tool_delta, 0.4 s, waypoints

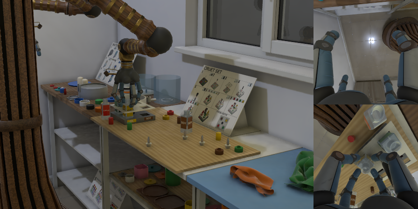R -147 585 2283, 1 100 0, 87 -1 50, 53, tips 0 -36 179, 36 0 179, 0 37 179, -36 0 179. L -772 389 2687, 0 100 0, 94 0 -33, 195, tips 0 110 179, 110 0 179, 0 -110 179, -110 0 179. Base. Camera 698, 0 25 97, 100 0 0

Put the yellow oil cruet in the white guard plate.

R500500476500500499499t500500500i500500500m500500499r500500500 L500500500
